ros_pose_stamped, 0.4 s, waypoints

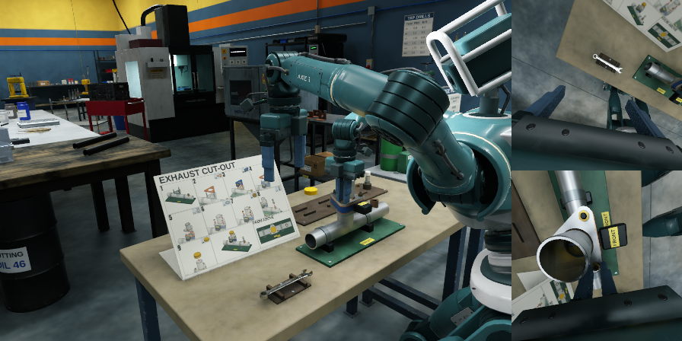R 368 27 153, 0 1 -100, -97 24 0, 14. L 352 371 335, 0 0 -100, 0 -100 0, 110. Base. Camera -58 1002 554, 59 -76 -28, -80 -60 -4
right_pose: {position: {x: 0.3677, y: 0.0274, z: 0.1531}, orientation: {x: -0.618, y: 0.786, z: 0.003, w: 0.001}}
right_gripper: {position: 0.0139}
left_pose: {position: {x: 0.3515, y: 0.3706, z: 0.3354}, orientation: {x: -1.000, y: -0.001, z: 0.000, w: 0.000}}
left_gripper: {position: 0.1100}
base: {forward: 0.0000, left: 0.0000, turn_left: 0.000}

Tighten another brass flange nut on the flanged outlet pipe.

right_pose: {position: {x: 0.3681, y: 0.0279, z: 0.1530}, orientation: {x: -0.582, y: 0.813, z: 0.003, w: 0.001}}
right_gripper: {position: 0.0289}
left_pose: {position: {x: 0.3517, y: 0.3705, z: 0.3354}, orientation: {x: -1.000, y: -0.001, z: 0.000, w: 0.000}}
base: {forward: 0.0001, left: 0.0000, turn_left: 0.000}
